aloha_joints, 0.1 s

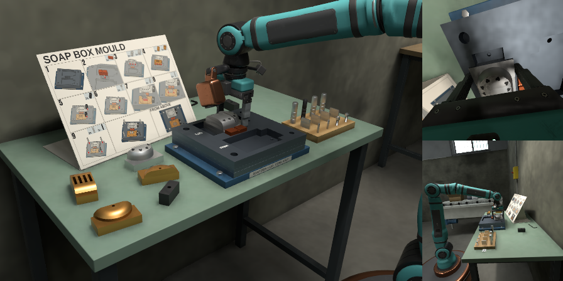R joints -9 -1 107 0 73 -76, 636 89 897, 0 0 -100, -100 10 0, 92. Camera -72 929 1332, 62 -66 -42, -72 -69 3
[-0.152, -0.009, 1.867, 0.003, 1.280, -1.322, 0.83]

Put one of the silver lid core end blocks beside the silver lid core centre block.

[-0.153, -0.008, 1.868, 0.003, 1.279, -1.324, 0.74]
